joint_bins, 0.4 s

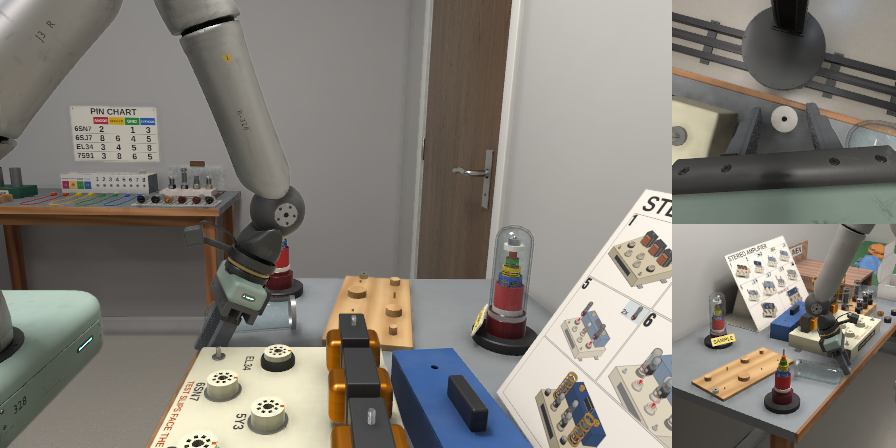R joints -19 32 3 128 -1 49 3, 307 115 816, -44 -16 -88, -34 94 0, 47. Torso joints 482. Camera 458 -465 1125, 5 98 -21, 100 -4 2

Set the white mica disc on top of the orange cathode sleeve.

128 128 128 128 128 128 128 54 128
